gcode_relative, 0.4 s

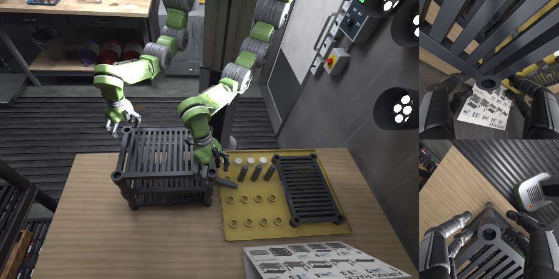R 600 -251 283, -4 -8 -100, -90 43 0, 61, tips 18 -39 147, 18 39 147, -18 39 147, -18 -39 146. L 692 140 285, 16 35 -92, -90 43 0, 62, tips 18 39 147, 18 -39 147, -18 -39 147, -18 39 146. Base. Camera 1058 175 947, -61 -11 -79, -26 96 7

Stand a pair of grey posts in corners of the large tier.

T1 G91 G1 X1.9 Y-0.3 Z28.6 A-4.6 B-3.6 C9.1 S61.6
T2 G91 G1 X1.0 Y-0.1 Z30.7 A-3.9 B0.1 C4.4 S62.6
